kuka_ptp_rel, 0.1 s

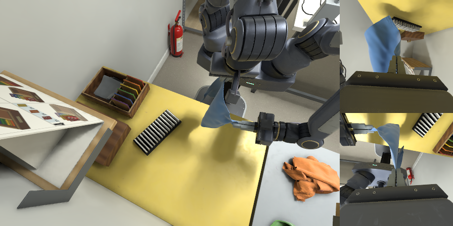R joints -46 35 -26 77 -1 100 7, 400 -64 395, -35 -9 -93, 29 -96 -1, 2. L joints -9 51 -28 112 84 77 17, 442 47 210, 13 -95 -27, 99 13 1, 2. Torso joints 585. Base. Camera 740 -70 801, -36 -21 -91, -43 90 -4

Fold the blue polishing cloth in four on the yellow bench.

R: PTP_REL {A1 -0.30, A2 -1.03, A3 0.63, A4 1.08, A5 -1.47, A6 -1.15, A7 -2.47}
R: GRIP(0.0)
L: PTP_REL {A1 -1.78, A2 -2.52, A3 -1.93, A4 0.39, A5 -2.77, A6 -1.62, A7 2.99}
L: GRIP(0.0)
